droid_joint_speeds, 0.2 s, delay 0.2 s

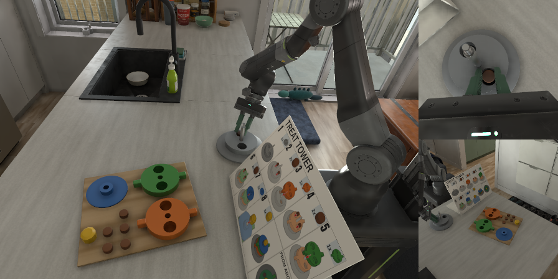R joints 48 43 89 38 64 -126, 402 -278 54, 32 48 -82, 83 -56 -1, 23. Torso joints 527. Base. Camera 559 536 697, -3 -76 -65, -100 0 5

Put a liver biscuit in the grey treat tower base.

[0.00, 0.00, 0.00, 0.00, 0.00, 0.00, 0.65, 0.000, 0.000, 0.000, 0.00]
